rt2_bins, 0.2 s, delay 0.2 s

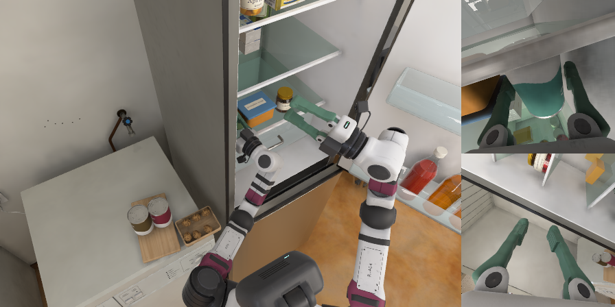R 387 62 663, 32 93 19, 20 13 -97, 36. L 611 274 339, 58 81 7, -81 58 0, 88. Camera -122 85 1145, 59 14 -79, 23 -97 0

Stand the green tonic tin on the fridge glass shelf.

0 128 128 128 128 128 128 163 120 117 128 128 128 120 31
